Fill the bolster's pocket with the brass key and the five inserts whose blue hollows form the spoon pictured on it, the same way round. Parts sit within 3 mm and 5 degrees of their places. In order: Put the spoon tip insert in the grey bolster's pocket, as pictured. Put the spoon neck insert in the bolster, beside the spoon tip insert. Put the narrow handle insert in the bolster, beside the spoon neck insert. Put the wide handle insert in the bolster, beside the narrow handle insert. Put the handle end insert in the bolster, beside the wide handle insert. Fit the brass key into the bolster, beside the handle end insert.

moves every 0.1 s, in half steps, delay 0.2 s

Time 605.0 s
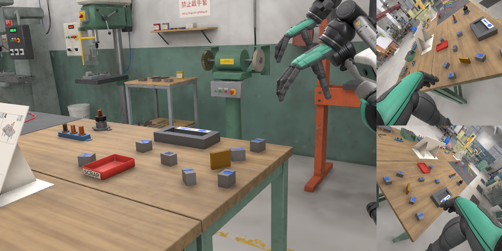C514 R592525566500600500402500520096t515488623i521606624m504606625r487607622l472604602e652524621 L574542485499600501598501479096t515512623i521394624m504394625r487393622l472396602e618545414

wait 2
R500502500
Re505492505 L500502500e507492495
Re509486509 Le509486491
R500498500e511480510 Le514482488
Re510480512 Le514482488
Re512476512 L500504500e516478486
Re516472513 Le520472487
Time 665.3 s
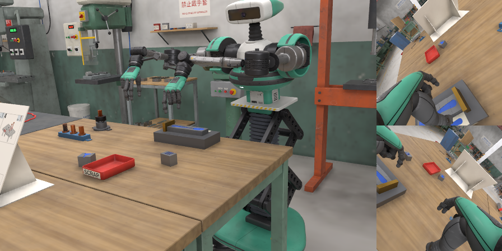C514 R434565663501600500466500406078t515500624i524593626m506594625r490540566l478540559e475530761 L480571624500600501556499583053t517499624i516405625m506456565r490458558l478460552e564530599

L518482487i499499500m500500505
Li500499500m500501504r500500502l500500503
Lr500500502
Lt500499500m500500501r500500502
Lr500500502
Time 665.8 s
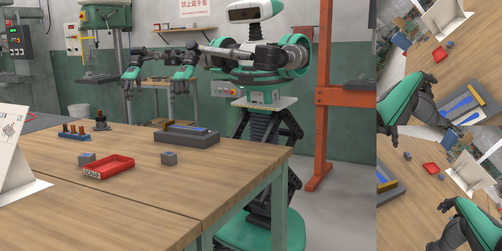C514 R434565663500600500466500406078t515500624i524593626m506594625r490540566l478540559e475530761 L487563619501600501556499583068t515510623i515396624m506457574r490460564l478461558e571525591

hold
hold
L500502500
hold
hold
L500498500
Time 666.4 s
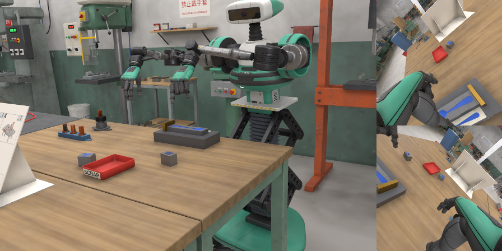C514 R434565663500600500466500406078t515500624i524593626m506594625r490540566l478540559e475530761 L487563619501600501556499583067t515509624i515397625m506456574r490460566l478461559e571525591

hold
hold
hold
hold
hold
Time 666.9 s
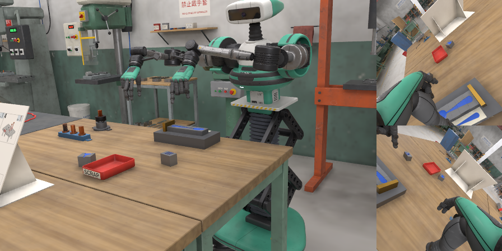C514 R434565663500600500466500406078t515500624i524593626m506594625r490540566l478540559e475530761 L487563619501600501556499583067t515509624i515397625m506456574r490460566l478461559e571525591

hold
hold
hold
hold
hold
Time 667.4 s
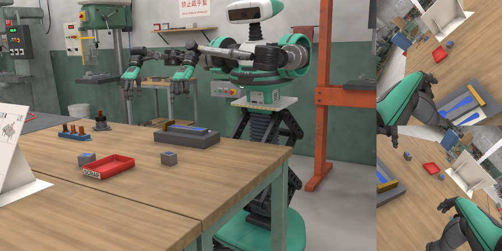C514 R434565663500600500466500406078t515500624i524593626m506594625r490540566l478540559e475530761 L487563619501600501556499583067t515509624i515397625m506456574r490460566l478461559e571525591

done
